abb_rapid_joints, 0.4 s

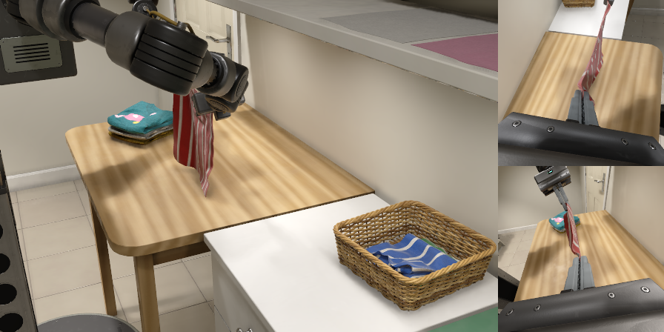R joints 68 70 -97 119 -17 18 -133, 432 -209 260, 16 88 -44, 98 -11 13, 2. L joints 82 33 -94 131 -52 -29 85, 434 49 263, 27 -56 -78, -96 -8 -27, 2. Torso joints 864. Camera -36 -1467 691, 37 83 -40, 91 -42 -2
T_ROB_R: MoveAbsJ [68.1,69.7,-96.9,119.3,-16.9,18.2,-132.5], vmax, fine, tool0;
T_ROB_R: g_MoveTo 1.8;
T_ROB_L: MoveAbsJ [82.1,33.4,-93.8,131.4,-52.2,-28.6,85.4], vmax, fine, tool0;
T_ROB_L: g_MoveTo 1.9;
Set_torso [863.5];

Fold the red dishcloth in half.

T_ROB_R: MoveAbsJ [66.9,64.8,-98.4,111.1,-14.7,20.3,-134.6], vmax, fine, tool0;
T_ROB_R: g_MoveTo 0.0;
T_ROB_L: MoveAbsJ [77.4,30.7,-95.7,127.6,-51.1,-43.4,78.1], vmax, fine, tool0;
T_ROB_L: g_MoveTo 0.0;
